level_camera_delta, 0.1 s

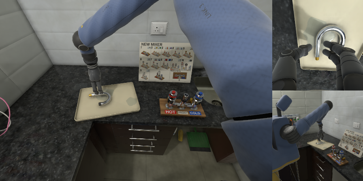R -255 557 589, -1 100 1, 19 1 -98, 34, tips 0 -29 176, 15 27 178, -15 27 178. Base. Head -6 44. Camera 618, 0 70 72, 100 0 0

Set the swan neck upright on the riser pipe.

R501509499500500500501t500499500i500500500m500500500 B500500500 E501500
